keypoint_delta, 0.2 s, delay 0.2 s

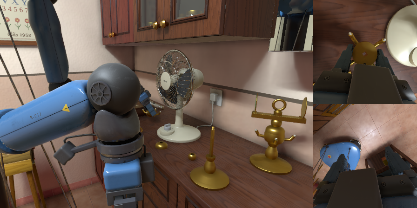R -41 275 275, 8 99 -6, 15 -7 -99, 94. L -26 316 1060, 50 85 15, 33 -3 -94, 56. Base. Camera 389, 0 25 97, 100 0 0

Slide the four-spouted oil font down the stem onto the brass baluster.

R500500500 L491475410477506473507511461 B500500500
